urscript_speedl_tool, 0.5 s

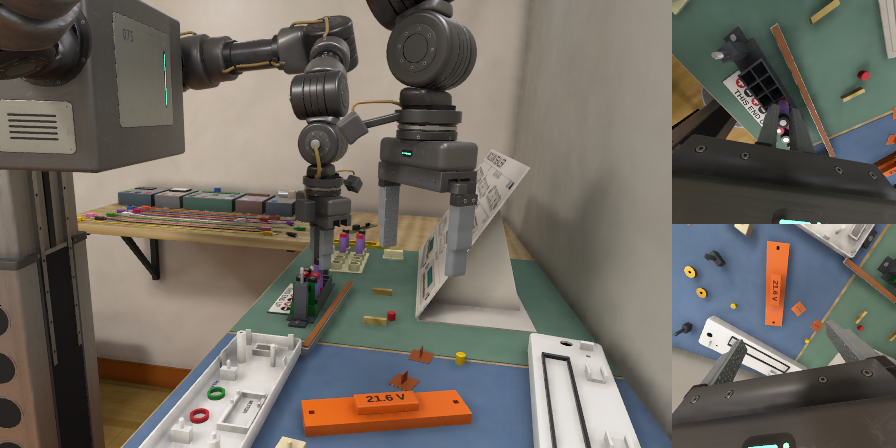R 97 144 508, 0 100 0, -47 1 88, 110. L -19 256 807, 0 100 -1, 57 0 -82, 16. Camera 337, 1 23 97, 100 -3 0

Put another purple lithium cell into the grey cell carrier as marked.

speedl(in_tool([0.000, 0.000, 0.000, 0.00, 0.00, 0.00]), a=5) # right
rq_move(0) # right
speedl(in_tool([0.000, 0.000, 0.034, 0.00, 0.00, 0.00]), a=5) # left
rq_move(232) # left
